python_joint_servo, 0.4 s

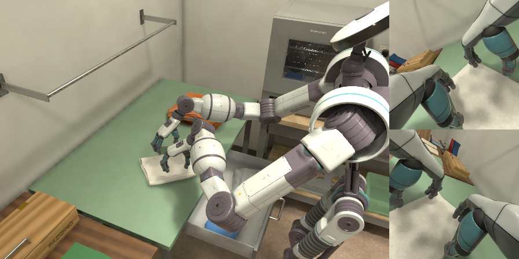R joints 54 16 -39 74 53 -67 -28, 792 4 876, 1 2 -100, 54 84 2, 71, tips 22 12 153, 30 104 155, 6 104 155. L joints 53 29 -60 102 12 -98 87, 684 104 873, 1 0 -100, -83 -56 -1, 71, tips 21 -12 153, 29 -104 155, 6 -104 155. Torso joints 550. Base. Camera 107 1175 1938, 34 -75 -57, -91 -42 1
right.servo_j([0.944, 0.272, -0.683, 1.292, 0.932, -1.163, -0.487])
right.gripper.move(0.071)
right.move_thumb(0.022, 0.012, 0.153)
right.move_index(0.030, 0.104, 0.155)
right.move_middle(0.006, 0.104, 0.155)
left.servo_j([0.923, 0.512, -1.056, 1.784, 0.207, -1.709, 1.519])
left.gripper.move(0.071)
left.move_thumb(0.021, -0.012, 0.153)
left.move_index(0.029, -0.104, 0.155)
left.move_middle(0.006, -0.104, 0.155)
torso.move(0.550)
base.move(0.000, 0.000, 0.000)

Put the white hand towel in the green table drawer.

right.servo_j([0.945, 0.270, -0.682, 1.282, 0.947, -1.157, -0.513])
right.gripper.move(0.072)
right.move_thumb(0.022, 0.012, 0.154)
left.servo_j([0.926, 0.509, -1.063, 1.780, 0.206, -1.717, 1.528])
